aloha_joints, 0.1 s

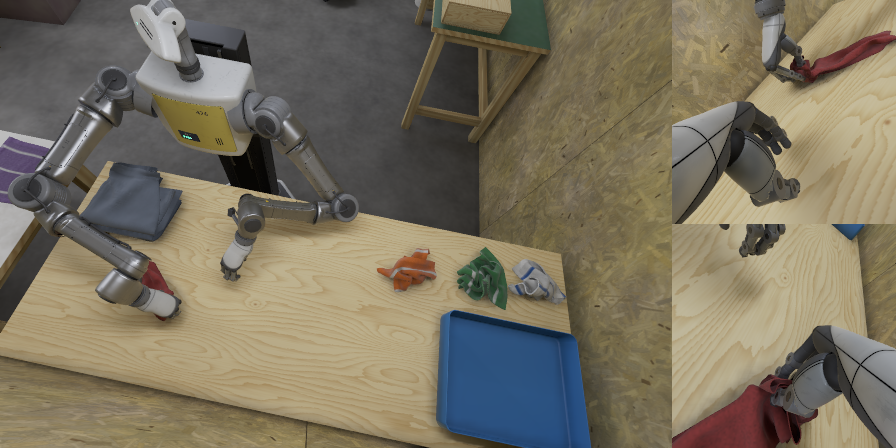R joints 75 32 -78 88 84 -60 -10, 650 7 40, -5 -26 -97, 17 95 -26, 6, tips 16 34 135, 26 56 136, 1 56 136, -12 53 132. L joints 20 49 -37 143 29 -87 45, 486 192 75, 0 0 -100, -93 38 0, 43, tips 14 -21 134, 25 -80 135, 6 -81 135, -11 -81 131. Torso joints 691. Base. Camera 766 507 1150, -43 -1 -90, -17 98 8
[0.352, 0.855, -0.648, 2.501, 0.507, -1.520, 0.791, 0.42, 0.014, -0.021, 0.134, 0.025, -0.080, 0.135, 0.006, -0.081, 0.135, -0.011, -0.081, 0.131, 1.309, 0.555, -1.359, 1.544, 1.472, -1.039, -0.174, 0.05, 0.016, 0.034, 0.135, 0.026, 0.056, 0.136, 0.001, 0.056, 0.136, -0.012, 0.053, 0.132, 0.691, 0.000, 0.000, 0.000]

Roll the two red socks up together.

[0.335, 0.873, -0.631, 2.503, 0.520, -1.503, 0.781, 0.42, 0.014, -0.021, 0.134, 0.025, -0.080, 0.135, 0.006, -0.080, 0.135, -0.011, -0.081, 0.131, 1.313, 0.533, -1.358, 1.534, 1.461, -1.035, -0.156, 0.00, 0.023, 0.085, 0.108, 0.017, 0.027, 0.121, 0.006, 0.042, 0.127, -0.012, 0.052, 0.132, 0.691, 0.000, 0.000, 0.000]
